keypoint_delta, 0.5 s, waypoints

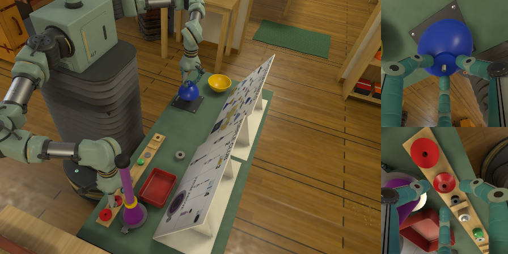R -202 859 456, 0 100 0, -13 0 99, 50, tips 0 -33 147, 29 16 147, -28 17 147. L 44 794 1013, 0 100 0, -38 0 -92, 34, tips 0 27 146, 23 -13 146, -18 -10 147. Base. Camera 915, 5 74 67, 100 -7 0

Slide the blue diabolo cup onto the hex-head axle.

R500500500501500496499500505t500500500i500500500m500500500 L500550500506501513494501486t500496499i493503497m506502497 B500500500
